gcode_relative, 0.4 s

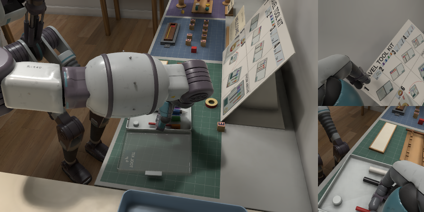R 663 -88 7, -17 -37 -91, -53 82 -23, 0, tips 24 46 133, 28 68 135, 9 55 81. L 570 407 368, 0 0 -100, -100 0 0, 119, tips 21 14 152, 30 -130 154, 6 -130 154. Camera 1068 -568 643, -48 57 -66, 78 62 -3

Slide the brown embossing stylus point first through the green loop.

T1 G91 G1 X0.7 Y1.3 Z7.2 A0.0 B0.0 C0.0 S5.0
T1 M100 (thumb) -0.1 -7.4 0.2
T1 M100 (index) -1.1 8.6 0.2
T1 M100 (middle) 0.0 -1.0 7.1
